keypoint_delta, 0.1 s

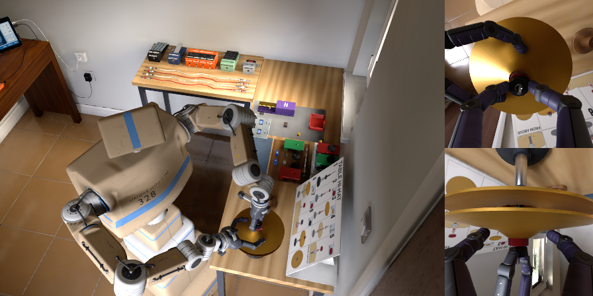R 92 1300 693, 74 45 50, -56 0 83, 85, tips 0 -51 146, 0 50 146. L 108 1267 705, 0 100 0, 52 0 85, 22, tips 0 20 145, 0 -19 146. Base. Camera 1467, -1 76 64, 100 2 0

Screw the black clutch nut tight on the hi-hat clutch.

R500513501500508494495508501t500499500i500502501 L500500499502500479498500524t500482493i500526489 B500500500
